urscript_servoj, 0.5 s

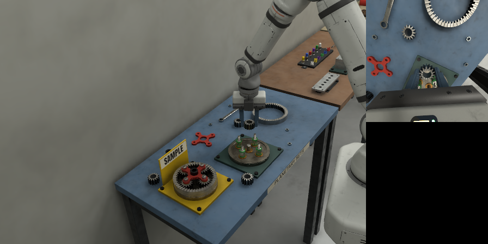R joints 22 29 119 0 32 52, 481 -166 81, 0 0 -100, -96 -28 0, 38. Torso joints 538. Base. Camera 143 881 814, 42 -73 -54, -89 -44 -11
servoj([0.3762, 0.5059, 2.0846, -0.0044, 0.5541, 0.9099])
rq_move(167)
set_torso([0.538])
set_base([0.000, 0.000, 0.0000])

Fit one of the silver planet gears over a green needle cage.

servoj([0.2210, 0.4423, 2.0964, 0.0060, 0.6123, 0.9295])
rq_move(175)
set_base([0.000, 0.000, -0.0003])
